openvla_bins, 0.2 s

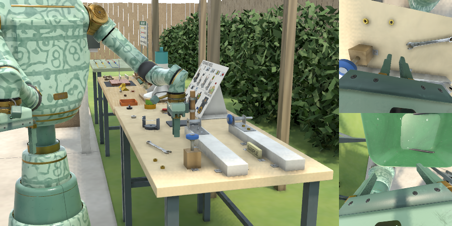R -425 111 1128, 0 98 22, -68 17 -72, 110. L 25 73 1553, 0 97 24, -16 -23 96, 22. Base. Camera 511, 0 -98 -22

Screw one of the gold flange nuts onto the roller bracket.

128 128 128 128 128 128 255 117 149 93 128 131 129 51 128 128 128
